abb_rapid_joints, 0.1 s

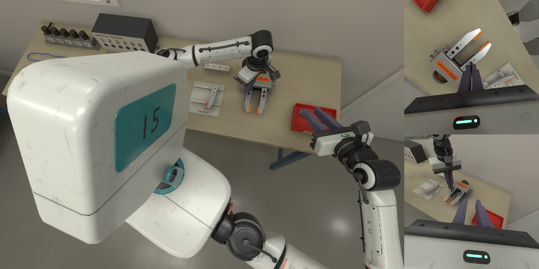R joints 98 90 -78 125 -73 51 -7, 470 -257 243, 61 54 -57, 67 -75 0, 25. L joints 89 -1 -76 58 81 -101 136, 532 -22 93, 0 0 -100, -98 22 0, 4. Torso joints 353. Base. Camera 95 -133 846, 21 21 -95, 54 -84 -7
T_ROB_R: MoveAbsJ [98.2,89.9,-78.5,124.6,-73.0,51.5,-6.7], vmax, fine, tool0;
T_ROB_R: g_MoveTo 25.4;
T_ROB_L: MoveAbsJ [88.8,-0.8,-76.1,58.5,81.3,-101.2,135.7], vmax, fine, tool0;
T_ROB_L: g_MoveTo 4.4;
Set_torso [353.4];
Set_base [0.0,0.0,0.0];

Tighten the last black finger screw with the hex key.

T_ROB_L: MoveAbsJ [88.9,-1.6,-76.2,56.6,81.2,-100.8,106.8], vmax, fine, tool0;
T_ROB_L: g_MoveTo 0.0;
